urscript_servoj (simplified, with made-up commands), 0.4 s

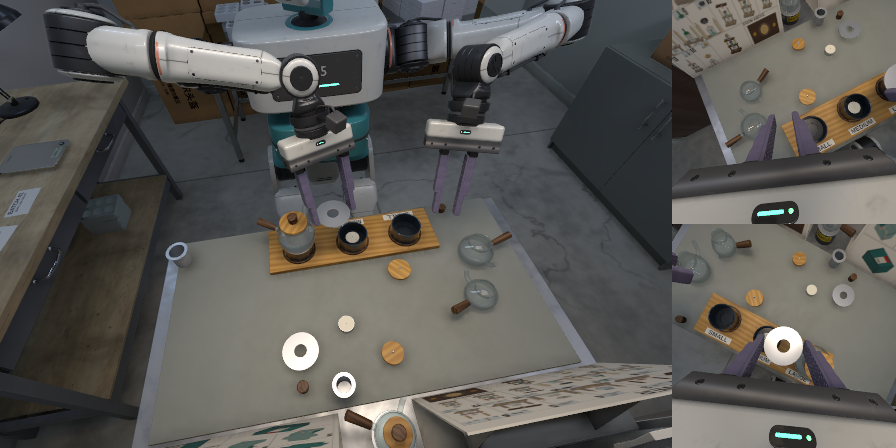R joints 123 20 -103 117 -82 70 75, 405 -3 161, 33 12 -94, 35 -94 0, 72. L joints 127 68 -112 133 -92 70 48, 433 226 159, 45 -15 -88, -31 -95 1, 30. Torso joints 227. Base. Camera 815 -30 648, -61 5 -79, 13 99 -4
right: servoj([2.1536, 0.3433, -1.8032, 2.0360, -1.4331, 1.2182, 1.3100])
right: rq_move(112)
left: servoj([2.2096, 1.1891, -1.9571, 2.3185, -1.6114, 1.2237, 0.8305])
left: rq_move(195)
set_torso([0.227])
set_base([0.000, 0.000, 0.0000])

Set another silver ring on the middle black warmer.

right: servoj([2.0583, 0.2725, -1.8498, 2.1264, -1.5863, 1.1167, 1.3304])
right: rq_move(120)
left: servoj([2.1932, 1.3593, -1.9626, 2.2848, -1.6694, 1.2957, 0.7817])
set_base([0.000, 0.000, 0.0003])
